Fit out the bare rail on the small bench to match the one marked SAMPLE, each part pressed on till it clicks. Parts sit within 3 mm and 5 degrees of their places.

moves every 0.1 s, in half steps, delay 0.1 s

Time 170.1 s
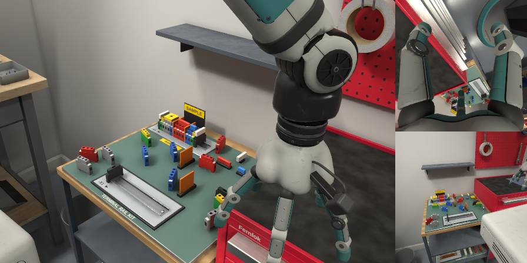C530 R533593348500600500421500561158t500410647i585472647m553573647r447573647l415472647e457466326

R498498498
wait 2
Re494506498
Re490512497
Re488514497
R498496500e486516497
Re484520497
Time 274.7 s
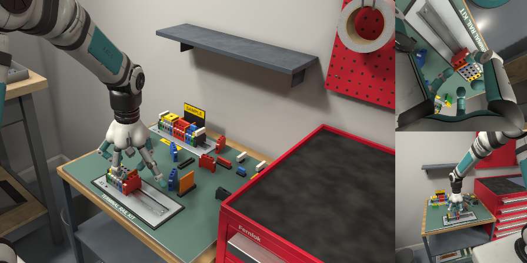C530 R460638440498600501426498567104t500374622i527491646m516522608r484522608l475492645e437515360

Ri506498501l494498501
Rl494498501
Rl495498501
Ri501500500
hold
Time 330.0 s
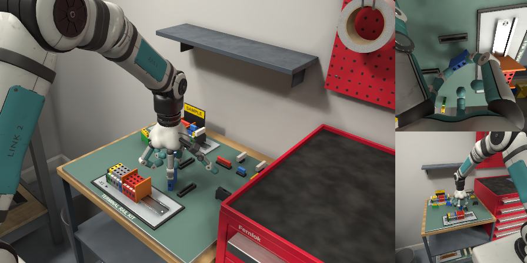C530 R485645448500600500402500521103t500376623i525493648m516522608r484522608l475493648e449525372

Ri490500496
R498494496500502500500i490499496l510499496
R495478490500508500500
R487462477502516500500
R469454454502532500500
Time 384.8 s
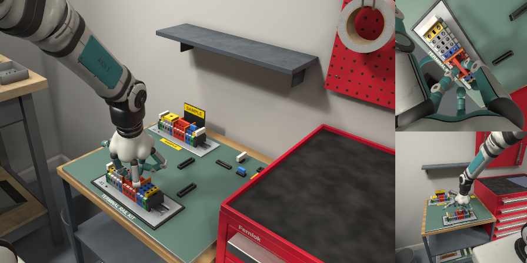C530 R464639435500598520574514434104t500374621i511498648m516522608r484522608l491498648e437512350

hold
hold
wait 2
Ri503499500l496499501
Ri504499500
Rl496499500
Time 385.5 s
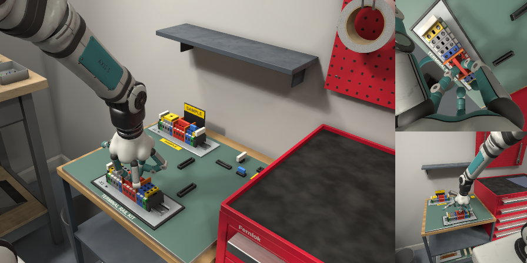C530 R464639435500598520574514434104t500374621i513497648m516522608r484522608l488497648e437512351

Rl496498500
Ri501499500l496498500
Ri501499499l498499500
Ri502498500l499499499
Ri501499499l500500499
hold
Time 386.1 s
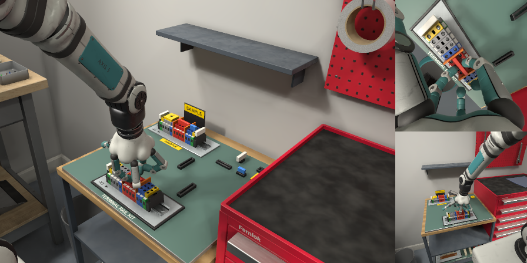C530 R464639435500598520574514434104t500374621i515495648m516522608r484522608l485495647e437512351

hold
R500486498500488496500
R500474498496474494500
R500478500493450491500
R502492500491430489500
R502498502489420487500
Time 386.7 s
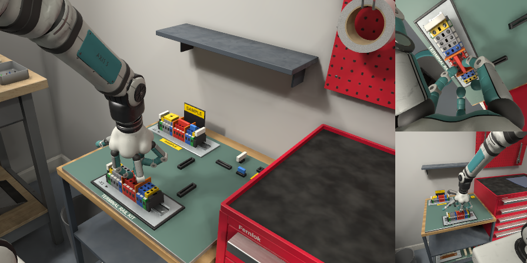C530 R464636435500598518586509449104t500374621i515495647m516522608r484522608l485495647e436511350

R502498502489420489500
R502498502491420491500
R502500500490418493500
R502498502490418493500
R502498502488418495500
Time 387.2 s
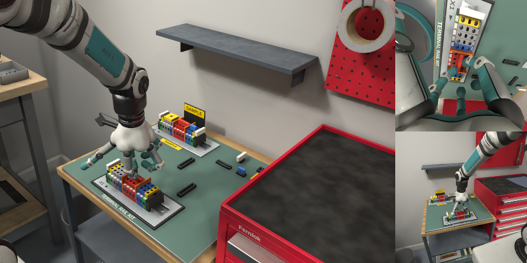C530 R465636436500600508598498521104t500374621i515495647m516522608r484522608l485495647e437513354

R502498502490422497500
R502498500492432497500
R500498498494460500500
R500500498498486500500
R500504498
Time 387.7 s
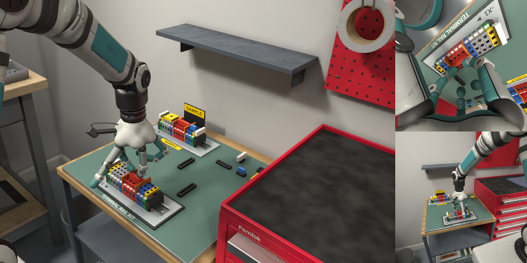C530 R465636437500600500567500574104t500374621i515495647m516522608r484522608l485495647e438515358

R500508496
R500512498
R500516498l500499500
R500522498i501499500
R500526496i502499500l499499500
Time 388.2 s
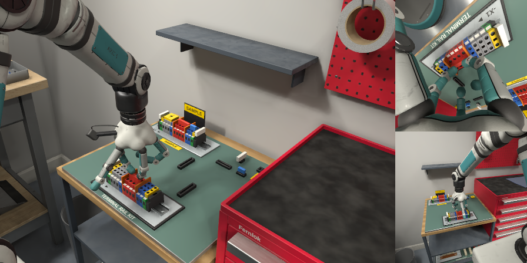C530 R465637437500600500567500575104t500374621i515495646m516522608r484522608l485495646e438515359

R500522496i503499501l499499501
R500514498i502499502l501499501
R500500498i499500501l504499500
R500488498
R500480498i500500501l499500501
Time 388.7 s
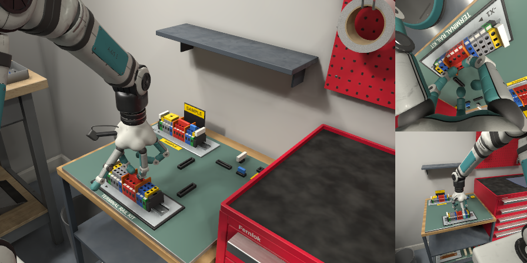C530 R465638437500600500567500575104t500374621i515495646m516522608r484522608l485495646e438515359

R500474496
R500482496
hold
hold
hold
hold
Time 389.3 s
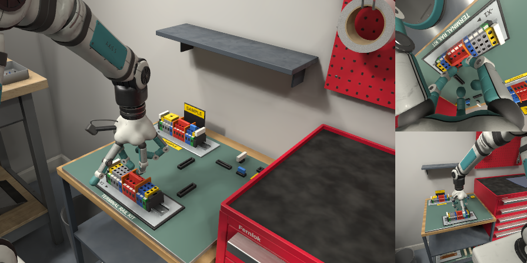C530 R465634437500600500567500574104t500374621i515495647m516522608r484522608l485495647e438514357

Ri504499500l496499500
hold
Ri504499500l496499500
Ri504499500l496499500
hold
hold
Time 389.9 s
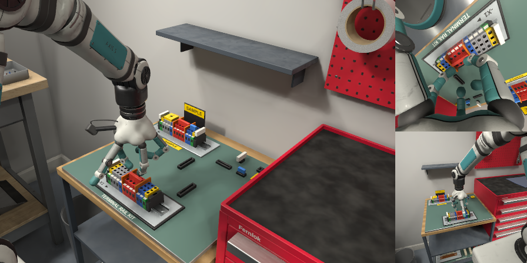C530 R465634437500600500567500574104t500374621i521493647m516522608r484522608l479493646e438514357

hold
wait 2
R520490507502500498500t500503503
R543484521
R570494535504500496500t500502502
R589506548509500493500
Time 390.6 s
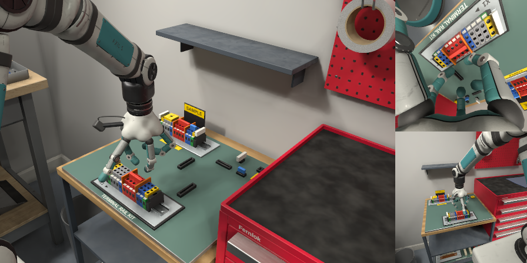C530 R473632442502600502567498574102t500377625i521493647m516522608r484522608l479493646e441516360

R601512555509500491500
R603514555509500491500
R605514555511500491500
R605514555511500491500
R605514555511500491500
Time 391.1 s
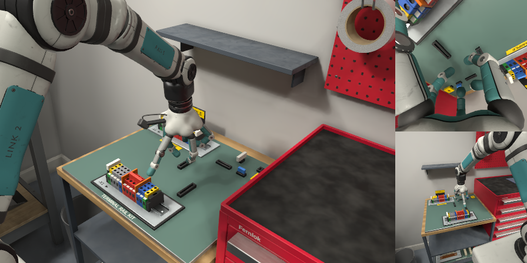C530 R500636457509599510566487574102t500377624i521493647m516522608r484522608l479493646e452526372

R605514555509500491500
R605514555509500491500
R603514555511498491500
R597514553511500493500
R587516548509500493500
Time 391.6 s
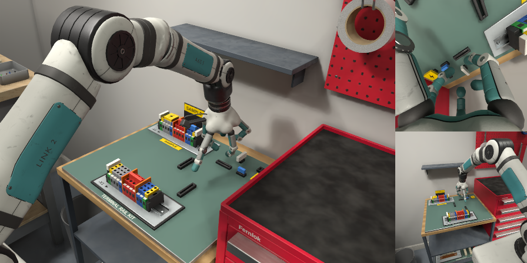C530 R528641473515597517565477572102t500377624i521493647m516522608r484522608l479493646e466543383

R566520534507500492500
R543522523506500494500
R521514509
hold
hold
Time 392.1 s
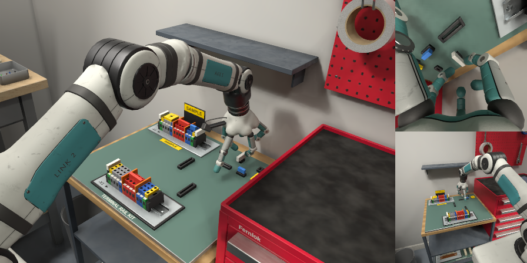C530 R538645479518596520564473572102t500377624i521493647m516522608r484522608l479493646e471552387

hold
hold
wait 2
R500508498t500497497
R500516500
R500522500
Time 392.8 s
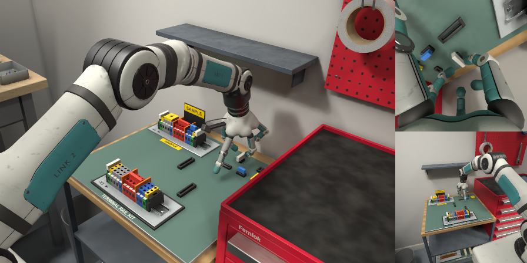C530 R538647479518596521564472572103t500375622i521493647m516522608r484522608l479493646e471553387

R500520498
hold
R500502496
hold
R500498498
Ri496501500l504501500
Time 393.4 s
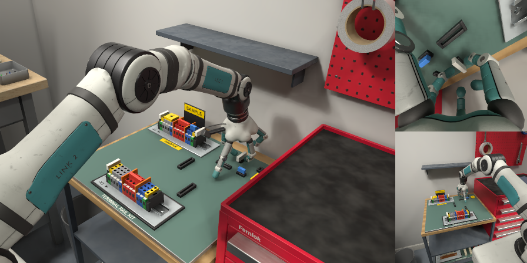C530 R538650479518596521564472571104t500374621i521493647m516522608r484522608l479493646e471554388

hold
Ri496501500l504501500
Ri496501500l504501500
Ri496501500l504501500
Ri496501500l504501500
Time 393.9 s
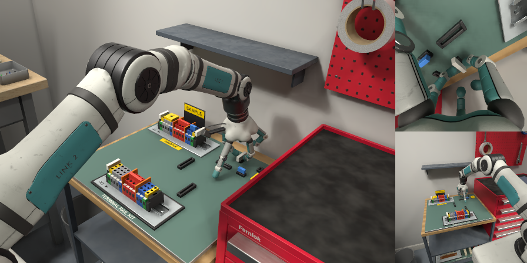C530 R538650479518596521564472571104t500374621i517495647m516522608r484522608l483495647e471554388

Ri496501500l504501500
Ri496501500l504501500
Ri496501500l504501500
Ri496501500l504501500
Ri496501499l504502499
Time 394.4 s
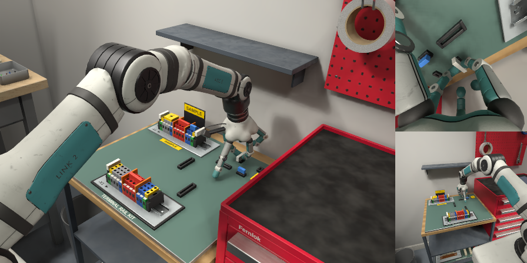C530 R538650479518596521564472571104t500374621i512496647m516522608r484522608l488496647e471554388

Ri496502499l504502499
Rl504501499
R500496498i496501499
R500484498i494500498l505500499
R498472496i492500497l507500498
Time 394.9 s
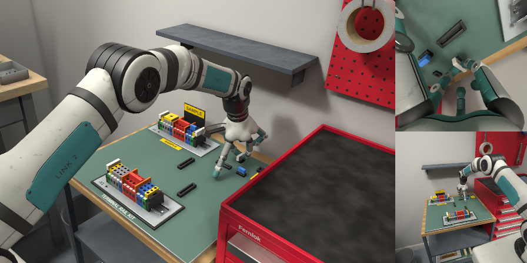C530 R538650479518596520564472572104t500374621i511497649m516522608r484522608l489497648e471554388

R487462485
R472460472
R447462450
R424470431
R411474420
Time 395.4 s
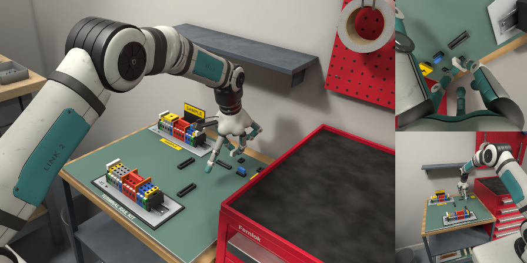C530 R528640470519596521564472571104t500374621i510497649m516522608r484522608l489497649e464538379

R409478418
R409480418
R409480418
R409480418
R411480418
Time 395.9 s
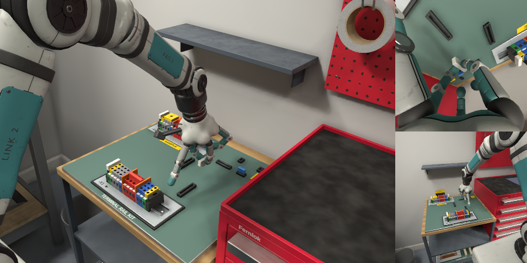C530 R506636450519596521564471571104t500374621i510497649m516522608r484522608l489497649e452521365

R411478418
R411480418
R415488424
R424500433
R449520452
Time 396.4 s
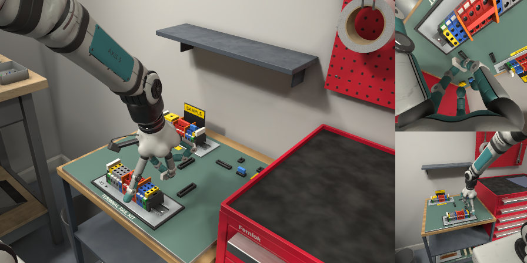C530 R481632428519596521564472571104t500374621i510497649m516522608r484522608l489497649e435509342

R474534474
R491526489
R498510496
hold
hold
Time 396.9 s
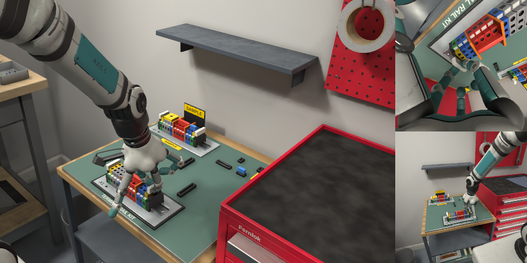C530 R477637424519596521564472571104t500374621i510497649m516522608r484522608l489497649e434509342

hold
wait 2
R500498496501502492500
R498500496503504488500
R496500496503504490500
R498502496
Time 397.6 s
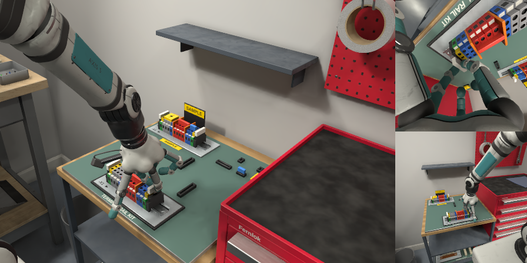C530 R477637424524595521564468570104t500374621i510497649m516522608r484522608l489497649e434509342

R500504498
R500506498
R500508498
R500508496
R500506498
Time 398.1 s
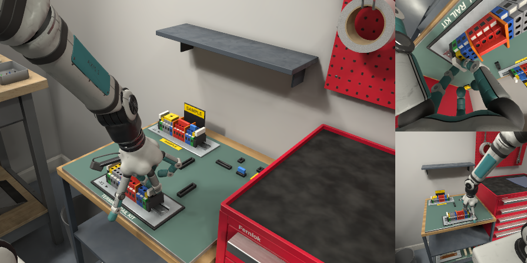C530 R477639424525594521564468570104t500374621i510497649m516522608r484522608l489497649e434509343

hold
R502498498
Ri498500498l501500499
hold
Rl500499499
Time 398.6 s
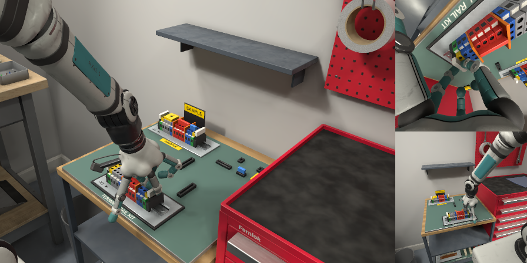C530 R477640424525594521564468570104t500374621i511497648m516522608r484522608l488497649e434509343

Ri496501497l502499498
Ri493501496l505500497
Ri504498500l497497500
Ri504498500
Rl496497500
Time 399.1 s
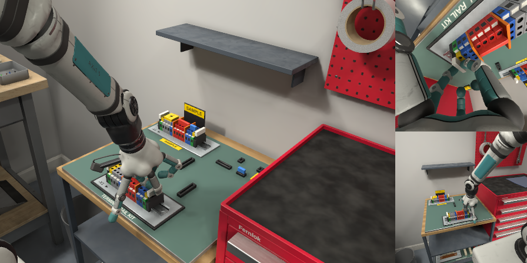C530 R477640424525594521564468570104t500374621i511496647m516522608r484522608l486495649e434509343

Ri504499501l496499500
Ri503499500l497500500
Ri502500500l500501499
Rl501502498
Rl502502498
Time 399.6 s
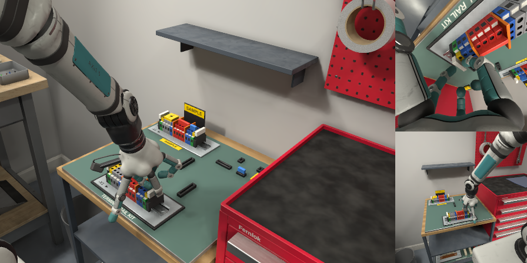C530 R477640424525594521564468570104t500374621i515495647m516522608r484522608l484494648e434509343

Rl501501499
hold
hold
R500488498503520508500
R502478496505544516500
R504482496506566524500
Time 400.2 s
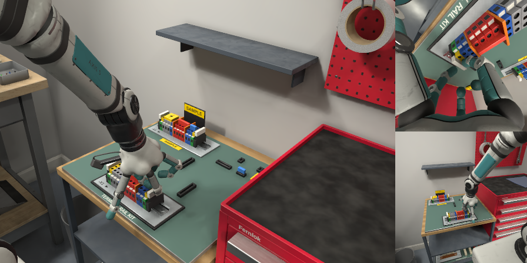C530 R477638424523596519576470558104t500374621i515495647m516522608r484522608l484495647e434509343

R506492498506582528500
R504498498504590528500
R504498498500594526500
R504498496498594524500
R506498496497592522500
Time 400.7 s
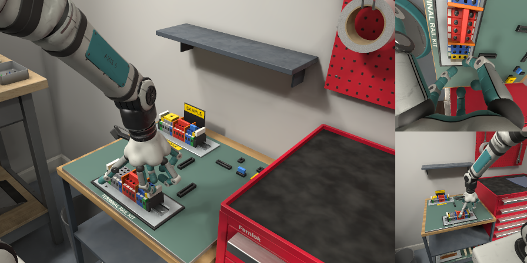C530 R478637424511599509599490490104t500374621i515495647m516522608r484522608l484495647e437510346

R506498496495590520500
R504500498493580516500
R502500498493548510500
R500500496498518504500
R500502496
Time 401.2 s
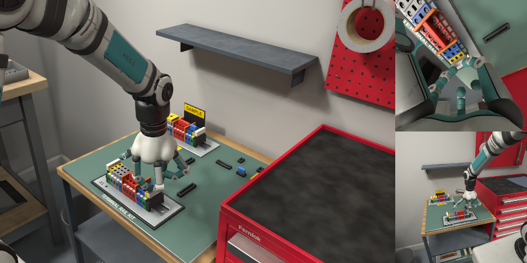C530 R478637424500600499574500433104t500374621i515495647m516522608r484522608l484495647e441513352

R500506498
R500512498
R500516498
R500522496i501499500
R500526496l500498501
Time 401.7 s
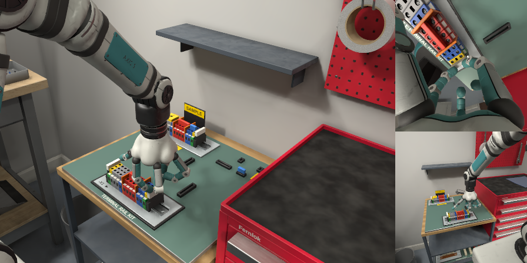C530 R478638424500600501574500433104t500374621i515496646m516522608r484522608l485496646e441513353

R500522496i503497501l501497501
R502514496i503496502l503497501
R502502496i500495502l504496500
R502490496i497496501l504496500
R500480498i500500501l497501501
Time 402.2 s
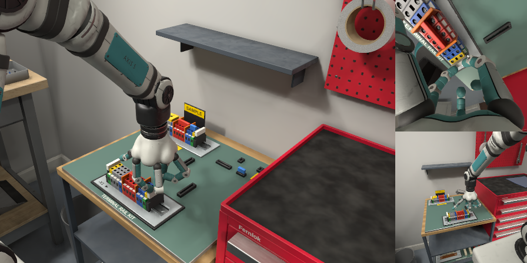C530 R478638423500600500574500433104t500374621i515494646m516522608r484522608l488493646e441513352

R500476498l496502501
R500482498
hold
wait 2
Ri504499500l496499500
hold
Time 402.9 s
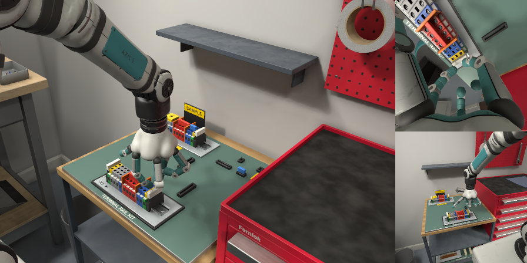C530 R478635424500600500574500433104t500374621i515495647m516522608r484522608l484495646e440512350

hold
hold
hold
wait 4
R518492507t500503503
R539486521
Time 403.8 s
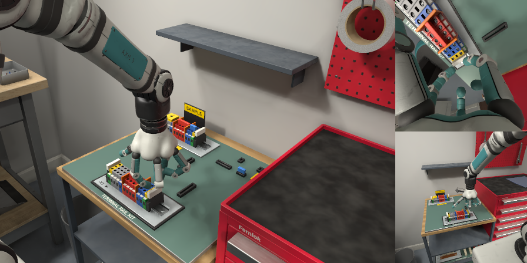C530 R478635424500600500574500433104t500374621i519494647m516522608r484522608l481493647e440512350

R566494538502500498500
R585508552
R596516559502500498500t500499499
R600518561504500496500
R598518559
